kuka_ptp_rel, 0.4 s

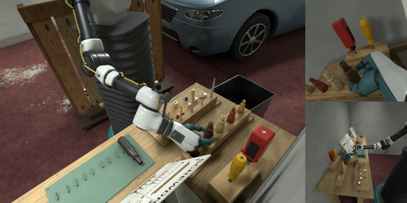R joints 21 27 66 70 -31 21, 619 -363 85, 52 70 -48, 80 -60 0, 16, tips 16 24 124, 15 65 126, 7 45 63, -10 43 55, -22 42 51. Torso joints 432. Base. Camera 669 -753 598, -41 61 -68, 87 48 -9

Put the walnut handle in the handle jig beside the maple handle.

PTP_REL {A1 0.62, A2 -1.67, A3 0.14, A4 -10.31, A5 -1.86, A6 4.51}
GRIP(1.1)
